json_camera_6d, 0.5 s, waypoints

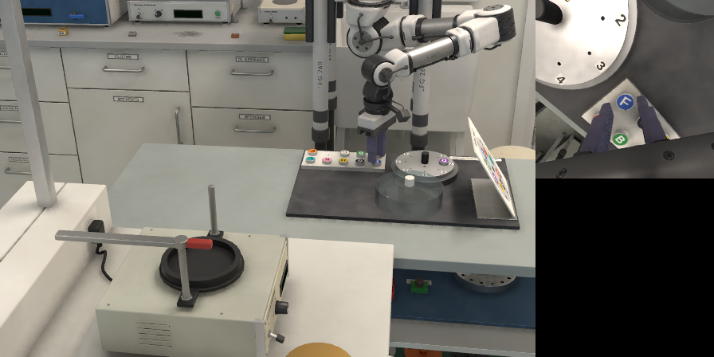R 274 -60 1935, 5 88 47, -61 40 -69, 32. Camera 909, -4 -88 -47
{"arm": {"position": [0.274, -0.060, 1.935], "rotation": [0.791, 0.256, -0.555, -0.610, 0.398, -0.686], "gripper": 0.032}}

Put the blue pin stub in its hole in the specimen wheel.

{"arm": {"position": [0.274, -0.046, 1.940], "rotation": [0.791, 0.256, -0.555, -0.610, 0.397, -0.686], "gripper": 0.032}}
